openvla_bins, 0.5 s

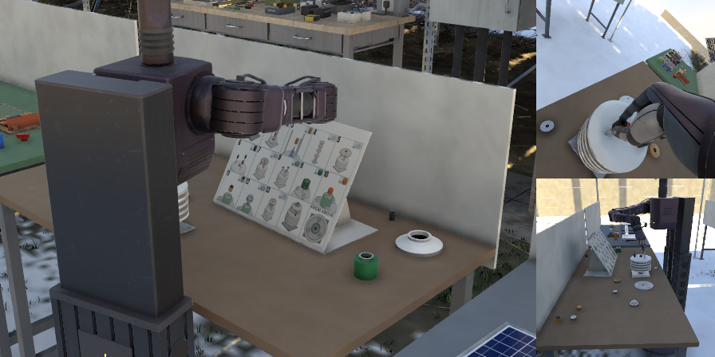R -254 -25 1752, -6 95 29, -87 -20 45, 3, tips 13 28 104, 13 51 106, 6 37 55, -9 35 48, -18 34 44. Base. Camera 791, -1 -93 -36

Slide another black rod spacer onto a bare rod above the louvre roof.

128 149 136 128 128 128 0 128 128 128 128 128 128 128 128 128 128 128 128 128 128 128 128 128 128
